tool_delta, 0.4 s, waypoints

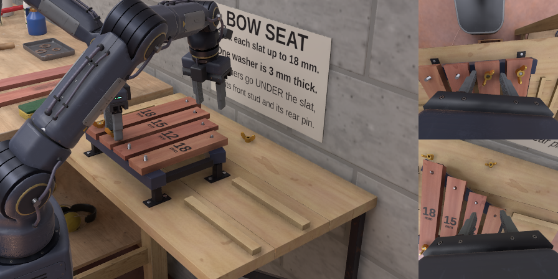R 0 562 1326, 9 99 14, 84 0 -54, 53. L -238 626 1296, 0 100 0, -46 0 89, 53. Base. Camera 735, 0 45 89, 100 1 0

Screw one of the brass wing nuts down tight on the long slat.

R500500500 L500500500500500390500 B500500500
